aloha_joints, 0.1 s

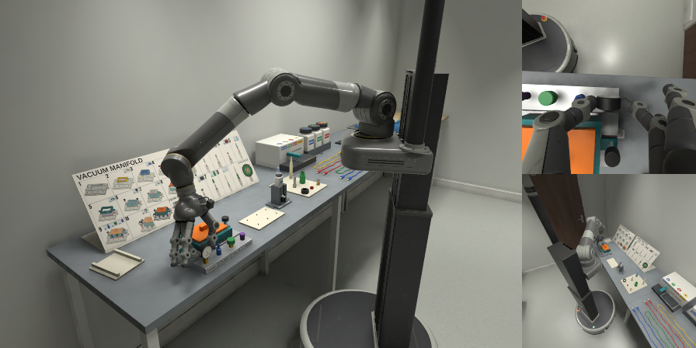R joints -37 71 -9 59 8 75 -69, 573 422 879, -30 16 -94, 43 90 2, 37, tips 0 -32 175, 30 99 175, 0 29 178, -30 97 176. Torso joints 882. Base. Camera 171 1300 1467, 22 -91 -34, -97 -23 -1
[-0.641, 1.236, -0.152, 1.033, 0.136, 1.312, -1.201, 0.24, 0.000, -0.032, 0.175, 0.030, 0.099, 0.175, 0.000, 0.029, 0.178, -0.030, 0.097, 0.176, 0.882, 0.000, 0.000, 0.000]

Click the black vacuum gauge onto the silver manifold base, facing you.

[-0.641, 1.237, -0.153, 1.028, 0.133, 1.317, -1.201, 0.26, 0.000, -0.034, 0.175, 0.030, 0.099, 0.175, 0.000, 0.031, 0.178, -0.030, 0.097, 0.176, 0.882, 0.000, 0.000, 0.000]
